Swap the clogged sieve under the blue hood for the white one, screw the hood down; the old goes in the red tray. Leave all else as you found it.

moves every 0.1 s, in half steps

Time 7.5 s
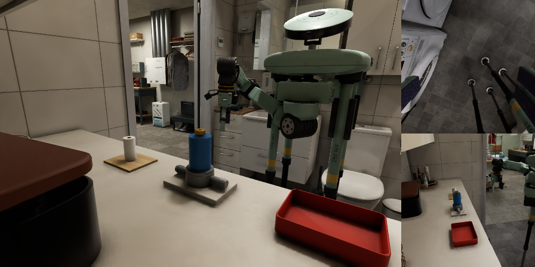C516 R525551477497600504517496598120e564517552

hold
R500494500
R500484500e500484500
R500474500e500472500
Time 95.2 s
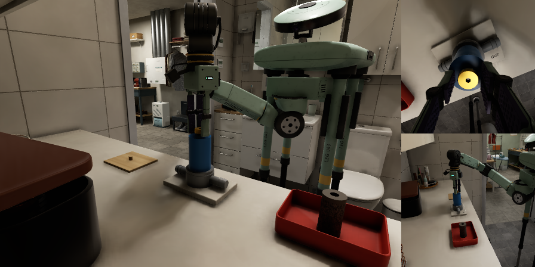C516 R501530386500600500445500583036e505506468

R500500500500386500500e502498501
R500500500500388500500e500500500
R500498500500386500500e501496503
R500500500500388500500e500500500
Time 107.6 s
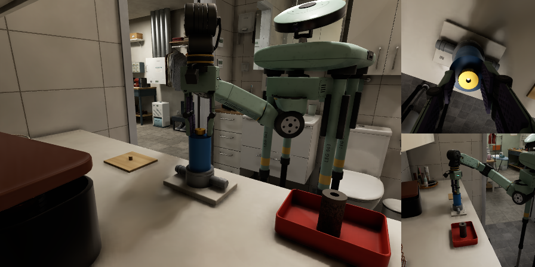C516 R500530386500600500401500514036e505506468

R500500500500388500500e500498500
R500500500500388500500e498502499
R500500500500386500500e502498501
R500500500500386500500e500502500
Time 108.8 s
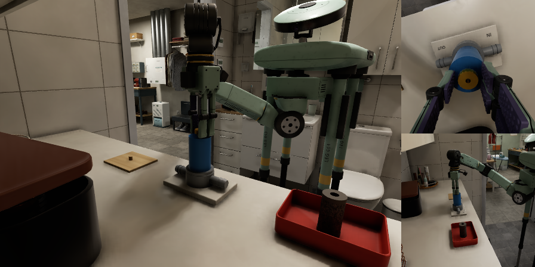C516 R500530386500600500570500429036e504507467

R500502500500402500500e502498501
R500500500500478500500
R501500498500564500500
R503500499500606500500
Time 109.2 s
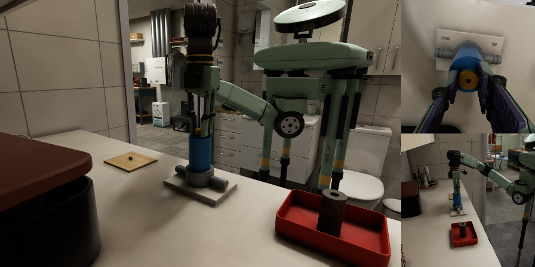C516 R500530386500600500582500443026e505505468

R501500498500614500493
R501500498500614500504
R501500498500612500500
R501500498500612500500e513478506
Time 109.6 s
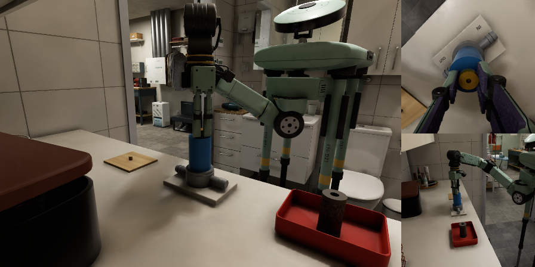C516 R500530386500600500513500401025e509498471

R501500498500614500500e498502499
R501500498500616500500
R501500498500614500500e500500500
R500500500500614500500e498502499
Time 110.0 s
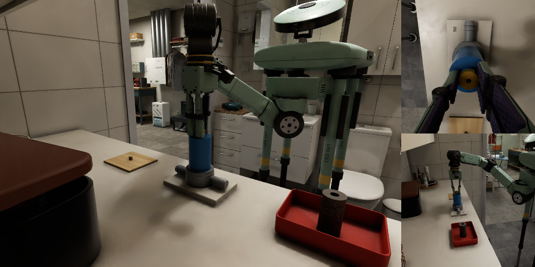C516 R500530386500600500435500424025e509497471

R500500500500614500500e496504498
R500500500500614500500e496504498
R500500500500612500500e501500498
R500500500500614500500e503498499
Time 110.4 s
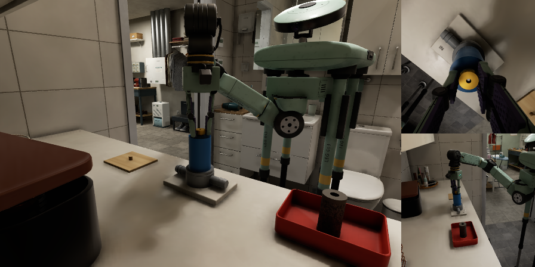C516 R500530386500600500400500497025e509498471

R500500500500612500500e502496501
R500500500500616500500e498502499
R500500500500616500500e499500497
R500500500501612498500e498502499
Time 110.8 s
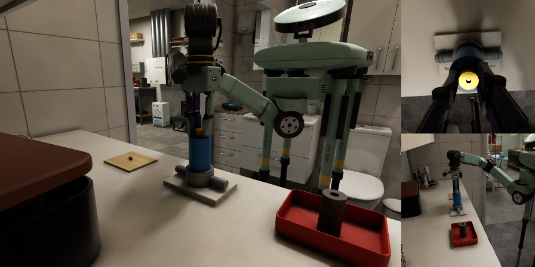C516 R500530385500600500430500572025e509498471

R500500500501614498500e496504498
R502500501500612500500e500500500
R502500501500612500500e502500501
R502500501500612500500e504496502
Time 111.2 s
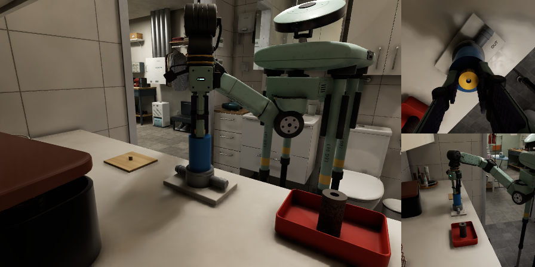C516 R500530385500600500496500600025e509498471

R502500501500612500500e498502499
R502500501500614500500e504494502
R502500501501612498500e505492503
R502500501500612500500e505492503
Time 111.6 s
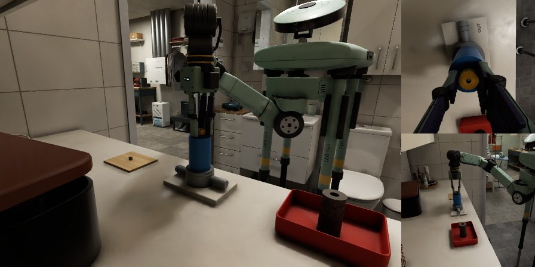C516 R500530386500600500578500563025e510497471

R502500501500608500500
R502500501498566499500
R502500501498526499500
hold
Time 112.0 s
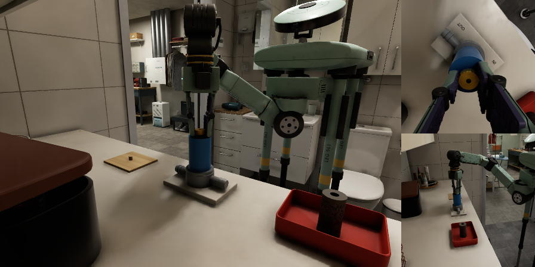C516 R500530386500600500599500516025e511494472

hold
R503500499500454500511
R503500499500408500500
R503498499500388500500
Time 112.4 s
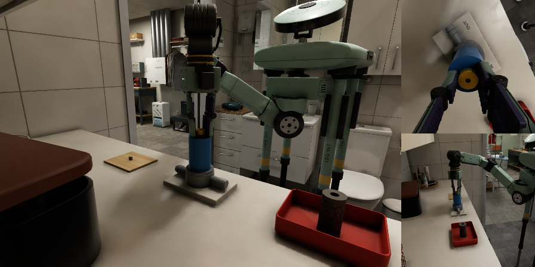C516 R500530386500600500589500546031e510497471

R500500500500388500500e476542486
R500500500500390500500
R500502500500390500500
R500500500502390501500
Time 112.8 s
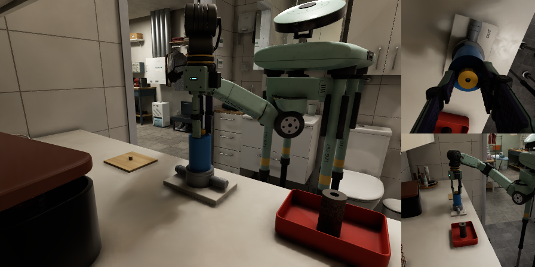C516 R500530386500600499527501596036e505505469

R500500500502392501500e496508494
R498500499500390500500e500500500
R500500500500390500500e503496504
R500500500500392500500e500500500
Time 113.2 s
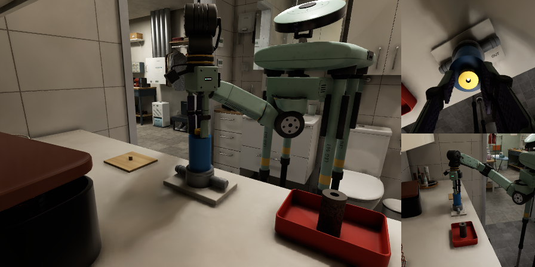C516 R500530386500600500449500586036e505506468

R500500500500392500500e501496503
R500500500500388500500
R500500500500390500500e501500503
R500500500500392500500
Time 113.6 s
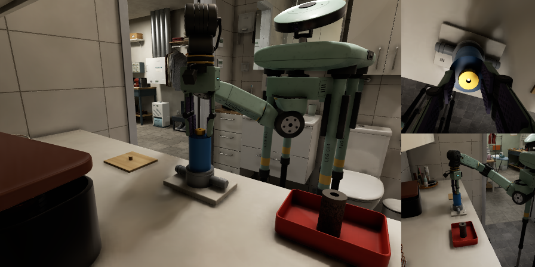C516 R500530385500600500402500522036e504507468

R500498500500392500500e503496504
R500500500500390500500e500500500
R500500500500392500500e503494504
R500502500500390500500e499502502
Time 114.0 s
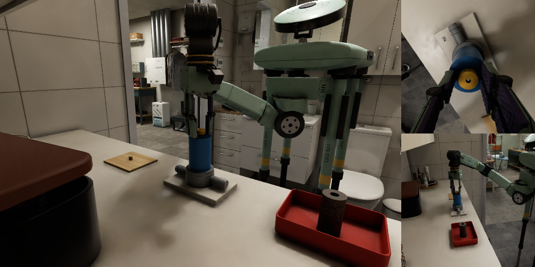C516 R500530385500600500416500446036e505506468

R500500500500390500500e500500500
R500500500500390500500e498504499
R500500500500392500500e502498501
R500500500500390500500e500500500
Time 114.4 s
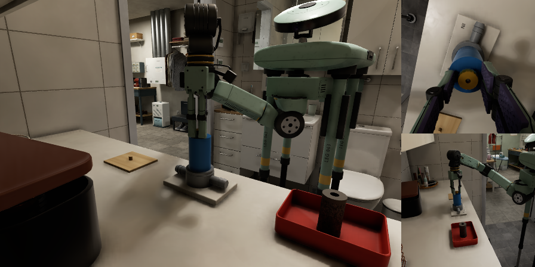C516 R500530386500600500482500402036e504507468

R500500500500398500500e500500500
R500500500500436500500
R500500500500476500500
R500500500500496500500
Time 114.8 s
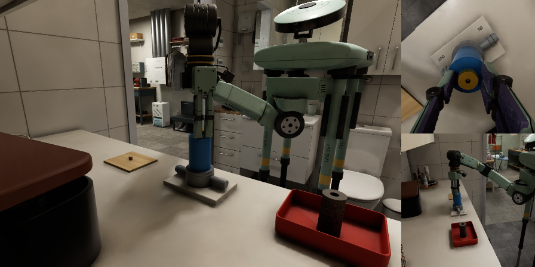C516 R500530386500600500530500405036e504507468

R500500500500500500479
hold
hold
hold
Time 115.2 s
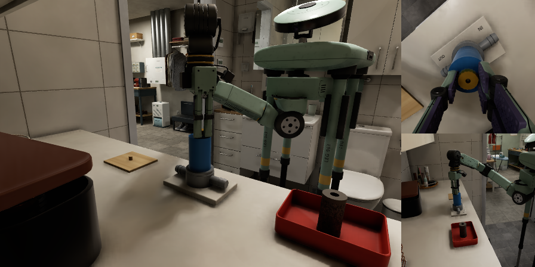C516 R500530386500600500530500405026e504507468

hold
hold
hold
hold
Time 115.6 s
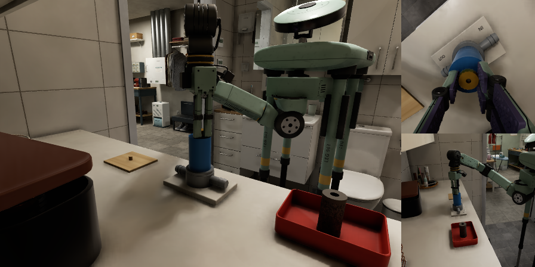C516 R500530386500600500530500405025e504507468

hold
hold
R501500498500540500500
R501500498500580500500
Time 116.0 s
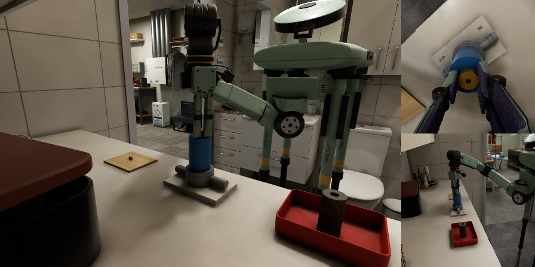C516 R500530386500600500520500402025e505506468

R501500498500596500500e517464515
R501500498500596500500
R501500498500598500500
R500500500500598500500e511482505
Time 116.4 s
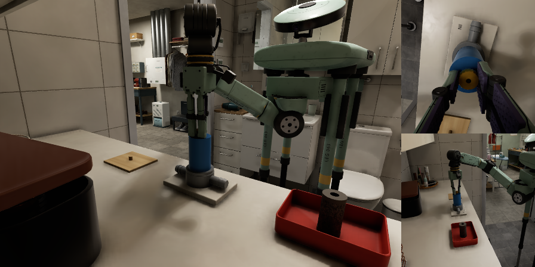C516 R500530386500600500452500412025e508499470

R500500500500600500500e505492503
R500500500500596500500e500502500
R500500500500598500500e501500498
R500500500500598500500e504494502
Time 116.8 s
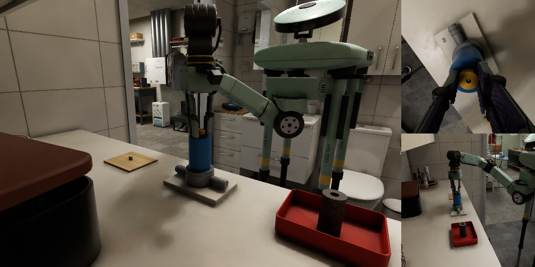C516 R500530386500600500406500465025e509498471

R500500500500600500500e500498500
R500500500500596500500
R500498500500578500500e497504496
R500498500500560500500
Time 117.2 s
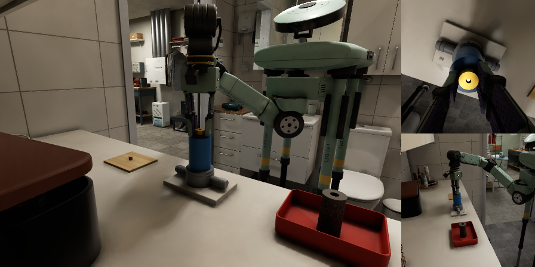C516 R500530386500600500405500531025e509498471

R500498500500554500500e501498498
R500498500500552500500e498504499
R500498500500550500500e493512496
R500498500500552500500
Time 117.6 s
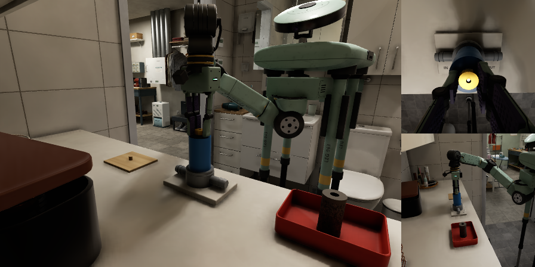C516 R500530385500600500420500560025e509499471

R500498500500552500500
R500498500500552500500e502498501
R500498500500550500500e495510497
R502498501500550500500
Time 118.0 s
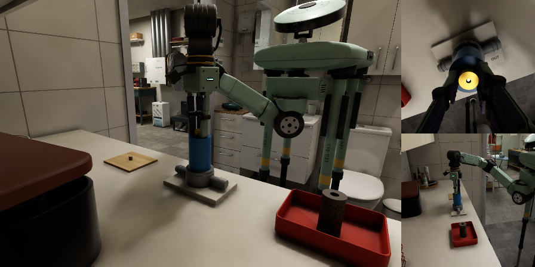C516 R500530385500600500453500588025e509499471

R502498501500552500500
R502498501500550500500e502498501
R502498501501538498500e493510496
R502498501501524498500e493512496
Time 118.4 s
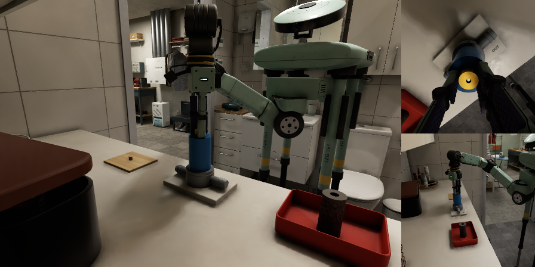C516 R500530385500600500484500599025e509498471

R500500500500496500500e502498501
hold
hold
hold
hold
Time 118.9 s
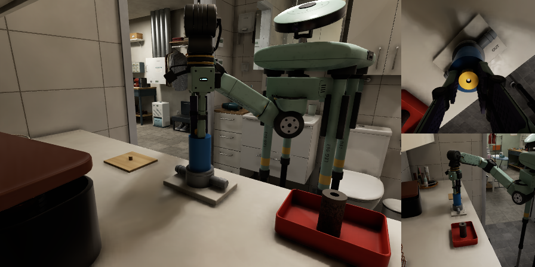C516 R500530385500600500483500599025e509498471

R500500500500510500500
R500500500500522500500
R500500500500528500500
R500500500500528500500e498502499
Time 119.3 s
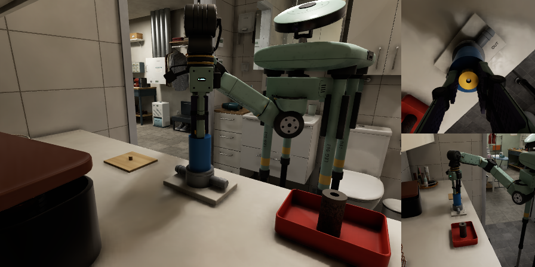C516 R500530385500600500495500600025e510497471

R500500500500518500500
hold
hold
R500500500502502501513
